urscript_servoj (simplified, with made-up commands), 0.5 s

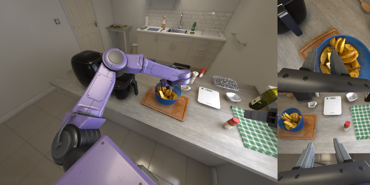R joints 106 63 109 125 58 99 12, 481 -167 370, 60 24 -76, 37 -93 0, 50. L joints 118 23 53 85 50 106 75, 612 238 195, 27 57 -77, 83 -55 -11, 36. Torso joints 827. Base. Head 38 46. Camera 113 50 644, 54 43 -72, 62 -78 0
right: servoj([1.8472, 1.1001, 1.8953, 2.1809, 1.0067, 1.7302, 0.2163])
right: rq_move(120)
left: servoj([2.0645, 0.3995, 0.9215, 1.4786, 0.8772, 1.8573, 1.3173])
left: rq_move(158)
set_torso([0.827])
set_base([0.000, 0.000, 0.0000])
set_head([0.6692, 0.8029])

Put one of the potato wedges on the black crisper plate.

left: servoj([1.9032, 0.3038, 0.9930, 1.2762, 0.8658, 1.8645, 1.6224])
set_base([0.000, 0.000, -0.0001])
set_head([0.6678, 0.8029])
